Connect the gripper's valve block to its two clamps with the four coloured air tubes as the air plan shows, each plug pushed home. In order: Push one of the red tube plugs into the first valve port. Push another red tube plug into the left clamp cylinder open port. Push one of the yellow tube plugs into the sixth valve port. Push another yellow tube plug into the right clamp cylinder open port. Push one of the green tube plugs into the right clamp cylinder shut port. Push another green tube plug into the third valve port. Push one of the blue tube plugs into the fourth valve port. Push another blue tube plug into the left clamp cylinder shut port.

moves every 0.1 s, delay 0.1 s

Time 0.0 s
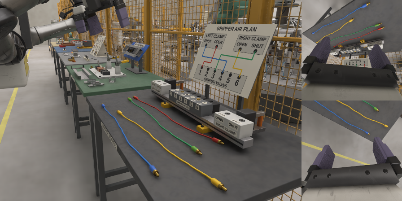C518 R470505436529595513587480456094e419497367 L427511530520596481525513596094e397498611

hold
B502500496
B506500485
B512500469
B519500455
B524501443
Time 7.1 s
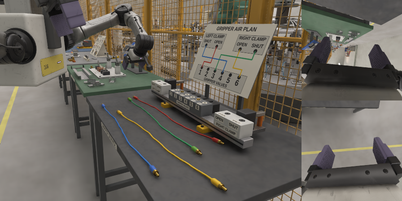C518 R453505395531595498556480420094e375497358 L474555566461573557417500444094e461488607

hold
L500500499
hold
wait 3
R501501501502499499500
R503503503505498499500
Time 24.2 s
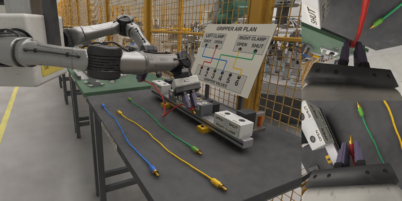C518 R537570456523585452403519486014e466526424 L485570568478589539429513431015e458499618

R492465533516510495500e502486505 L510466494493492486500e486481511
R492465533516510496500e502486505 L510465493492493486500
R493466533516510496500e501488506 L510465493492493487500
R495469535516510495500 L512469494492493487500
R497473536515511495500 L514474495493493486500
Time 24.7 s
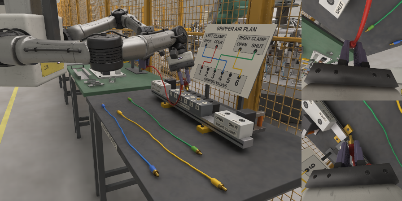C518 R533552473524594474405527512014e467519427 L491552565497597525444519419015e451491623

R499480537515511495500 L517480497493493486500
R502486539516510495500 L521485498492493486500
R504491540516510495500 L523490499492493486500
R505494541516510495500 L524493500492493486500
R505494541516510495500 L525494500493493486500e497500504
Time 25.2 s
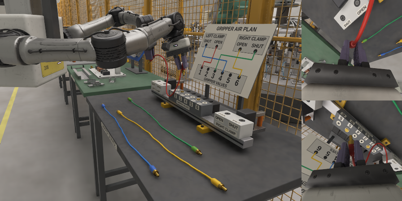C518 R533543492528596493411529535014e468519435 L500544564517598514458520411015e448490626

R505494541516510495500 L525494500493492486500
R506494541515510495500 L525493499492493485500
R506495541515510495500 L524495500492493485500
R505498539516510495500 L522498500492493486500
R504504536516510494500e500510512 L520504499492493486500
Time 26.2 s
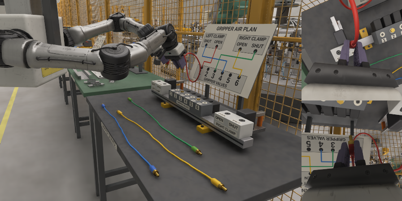C518 R536551528549582530436510576014e469533449 L520551563561579500491507401015e448499630

R491534502509505497500 L494534495496496492500
R492526499506503498500 L494526496497498495500
R493519498504502499500 L494518497498498496500
R496512498503502499500 L495511498
R498507498 L497507499499499499500
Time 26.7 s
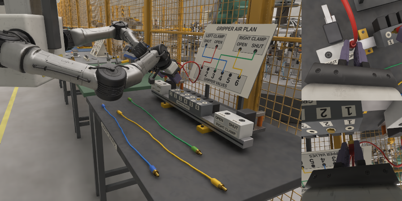C518 R532568529556574537444501583014e465550443 L517568560571570500499501400015e450511631

R499503500 L499503499
R499501500500500500500 L500501500
L500500500
hold
hold
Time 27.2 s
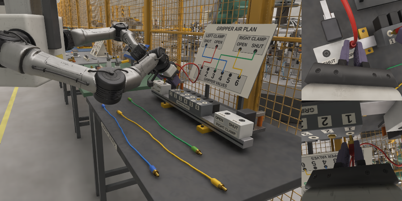C518 R531569528556574537444500583014e465551442 L517569560571570499499500400015e450512631

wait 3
R501501501 L501501500
R502503501501501500500 L501503500500501499500
R501505501 L501505500e501499499
R500506500500500500500 L500506501e500499500
R500507500 L500507501500500501500
R500509499499500501500 L499509501
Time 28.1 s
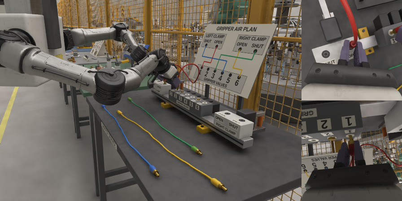C518 R532571529556574538445500583014e464552442 L517571560572569499498500400015e451512631

R499511499499500502500 L497511501501499502500
R498514498 L496512502
R497513498499500502500 L496513502501499503500
R497515498 L496514502
L496512502
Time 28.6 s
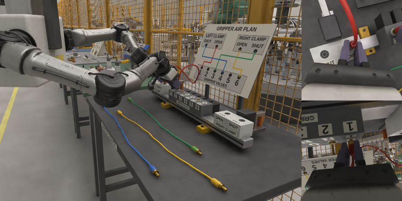C518 R532574529556574538444499583014e464554442 L517574560572570499499500400015e451514630

L496509502
R499504500499501501500 L498504501501500501500
R500498501500500500500e502494501 L501499500500500500500
R501497501500500499500 L501498500500500500500
hold
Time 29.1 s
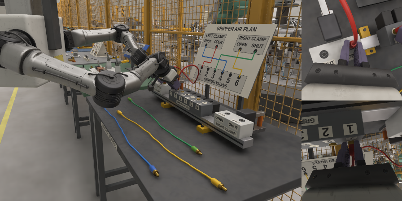C518 R532574529556574538445499583014e464553442 L517574560572569499499500400015e451514630

hold
R501499500500500500500
hold
hold
hold
R501500501500500500514 L501498500500500499514
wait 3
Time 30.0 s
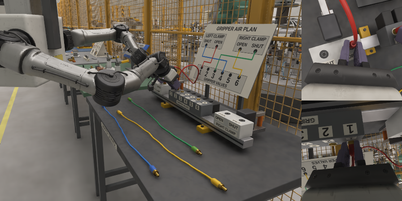C518 R532574529556574537445500583014e464552442 L517574560572569499499500400015e451514630

R501500500
hold
R499500499 L499501500
R496498497 L495499500501501501500
R492494494498499500500 L490496500501501502500
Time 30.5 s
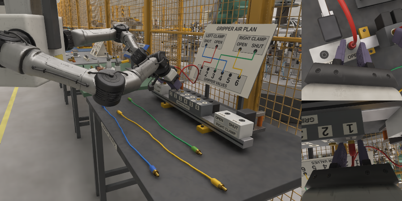C518 R532574529556574537445500583028e464552442 L517573560572569499499500400029e451514630

R487492487496497501500 L482494499502502504500
R484492479493495502500 L476493497503503506500
R486492469490493502500 L474493493505505509500
R491493462487491503500 L475494489506506511500e503483493
R498495457485490504500 L480495485507507512500
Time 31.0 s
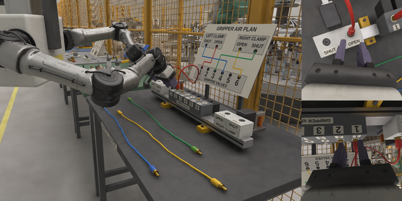C518 R525570520552578534439507579028e464550434 L507570559566575499494505400029e449511632

R503497455485489504500 L484497484507507513500
R505498454484489505500 L485498483508507514500
R506498454484489505500e498480479 L485498483508507514500
R506497454484489504500e497479479 L485498483508507514500
R506497453484489504500 L486498483507507514500
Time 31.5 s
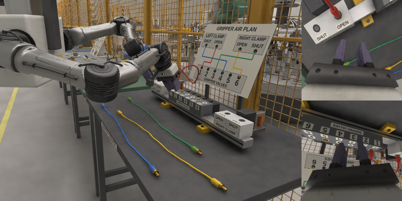C518 R527568494540590518423523560028e463539418 L497568550544590504477515404029e456501622

R506498454484489504500 L486498483507507514500
R506498454484489504500 L485498484507507513500
R506498454484490504500 L485497484508507513500
R506496454484490504500 L485497483508507514500
R507497453485489504500 L485498483508507514500
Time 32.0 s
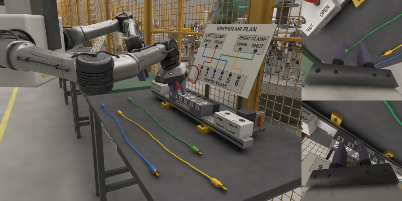C518 R530567472533594500412530538028e461533411 L490567542524596511462520410029e461498612

R507498453485489504500 L485499484507507513500
R507501452484490504500 L485501484507507513500
R507504451484490504500e494490488 L484504483508507514500
R507507449484489504500e494490487 L484507482508507514500
R508509448484489504500 L484509481507507513500e511505469
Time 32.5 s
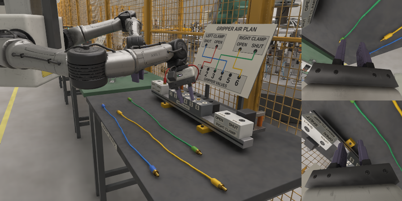C518 R534567445528593477405530508028e457526403 L482568532500597524444520419029e469497595

R507511448484489504500 L483511482507507513500
R508509448485489503500 L484510483507507513500
R508512448485489503500 L485512482508506514500
R508510448484490504500 L484510481508507513500
R508510449484490504500 L484511481507507513500
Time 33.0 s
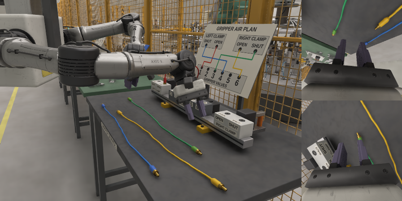C518 R538573417528586457404522481028e454526397 L473573522480590538431514430029e474503579

R508510448484489504500 L484511483507507513500
R508513449485489503500 L484512483507507513500
R508515451485489503500 L485514483507507513500
R507517458487491503500 L487517485507506512500
R506518465489493502500 L489518488506505510500
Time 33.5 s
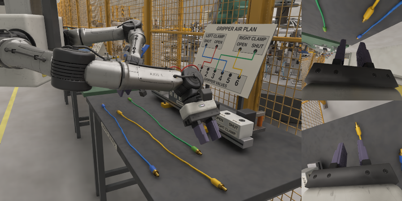C518 R543579390532573440409506459028e451529394 L465580513466578552420505441029e476513562

R504516476492494501500 L493516492504503506500
R502513486495496501500 L496513495502502504500e499508488
R502507495e501501502 L498508498e499503494
R501503499
R501499501500500499500
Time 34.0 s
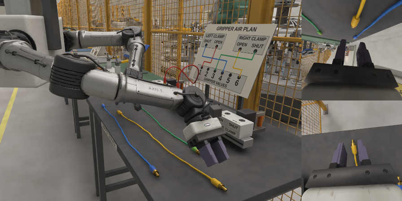C518 R544586381535568436412500452028e451532395 L462586510461572558417500445029e476518556

hold
R500501500
R500505500500499500500 L500504500
R501510500500498500500 L500510500500501500500
R501518499500497500500 L500518500
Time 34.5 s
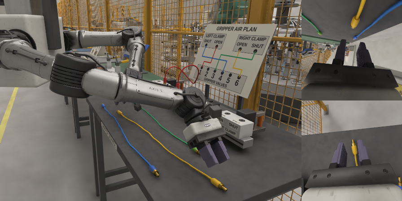C518 R545587381536568436413500451028e451533395 L462587510462572558417500445029e476519556

R500525498500496500500 L500524500500502500500
R500525498500496500500 L500524501
R500520500 L500520501
R501514501 L500514500
R501509501 L501509500
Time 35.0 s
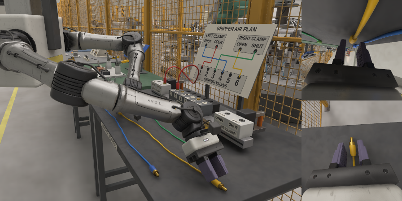C518 R545597380539568438415500447028e451538396 L462598510463572559416500446029e476526555

R500504500 L500504500
hold
hold
R500501499500500500472 L500501500500500500472
hold
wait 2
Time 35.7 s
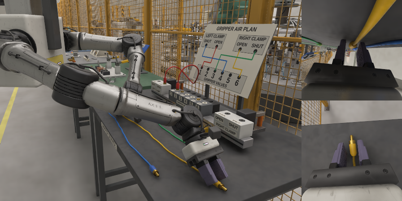C518 R545599380539568438415500447028e451539397 L463600510463572559416500446028e476527554

hold
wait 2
R500501500
hold
hold
R501495502 L502495500499500499500
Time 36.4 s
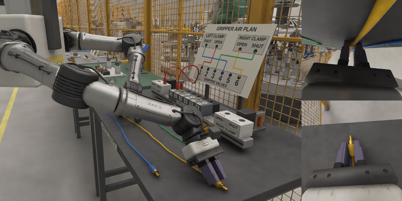C518 R545599380539568438415500447014e451539397 L463600510463572559416500446015e476527554

R502489505502502499500 L505489498499499498500
R504478509504504498500 L510479496498498496500
R505471512507505498500e501493499 L516471493497497494500e501475504
R507465516510507498500e504481502 L521465492495496492500e500470505
R506464519512509497500e507477504 L524463490494494491500e499470506
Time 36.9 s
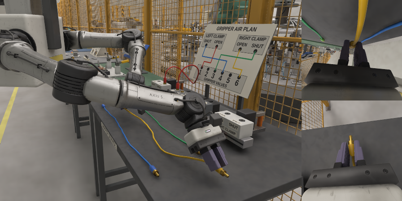C518 R547588385537572442412507453014e452534397 L469588507467578553418505443015e476518556

R506464521513510496500 L526465490494494489500
R505467521514511496500 L527466489494494488500
R505468521514512496500 L527468488493493488500
R505468521515512496500 L528468488492493488500
R505469522515512496500 L529469489493493487500
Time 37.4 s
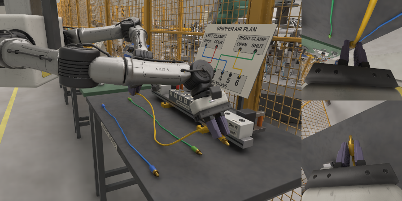C518 R550570396532583455406523476014e455526400 L483570501479589540428513432015e475505559

R505468521515512496500 L528468489493493487500e495476502
R506468521515511496500 L527468488493493487500
R506468522515511495500 L528468488492493487500
R506469522514512495500 L528470489493494488500
R506471522514512496500 L529471489493493488500
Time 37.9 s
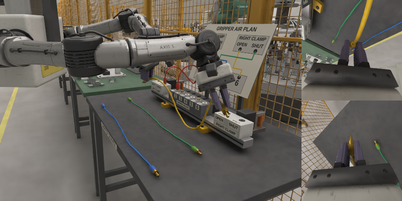C518 R552553408532591472406534504014e458519405 L498554496496596526441519422015e472495559

R508475523515511496500 L531475489493493487500
R509480524515511496500 L533480490493493487500e496490496
R511487525515511496500 L535486491493494487500e497493494
R512491526515511495500 L537491492493494487500e499499493
R513494526515512495500 L539494492492493487500e500503493
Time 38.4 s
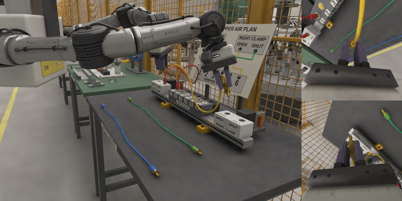C518 R557544421534593490412535533014e462516413 L516544491516598515456520413015e471491556

R513495526515512495500 L539495492492493487500e500504492
R514495527514511496500 L539495492493493487500e500505490
R514495526514511496500 L539495492493493487500e500506488
R514494526515512495500 L539495492493493487500e499507487
R514495526515512495500 L539496492493493487500e499510486
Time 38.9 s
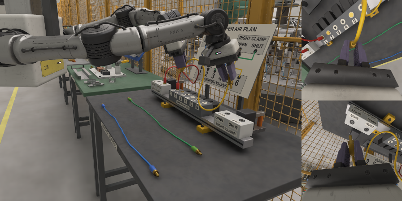C518 R564541433540591505423530557014e465515421 L534541487534594506470517406015e471493551

R513497525515511495500 L536499492493494487500e500511485
R512502523515511495500 L534503492493494486500e500512486
R509514520515511496500 L529514492493493486500e500515489
R506525517514511496500 L522525492492493487500
R503536511514511496500 L514536493493494488500
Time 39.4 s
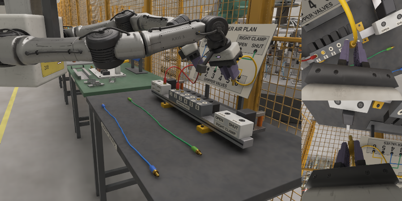C518 R570546446551584521442516580014e466521426 L553545483557582500487509401015e471501543

R501541508514511495500e492534478 L508543493494494489500
R499541505512509496500e490531480 L503543493494495490500
R497536503510507497500e492528485 L501537495495496491500
R497528501507505498500e493522489 L499529497496497494500
R498521500505504498500e494515491 L498521498497498496500
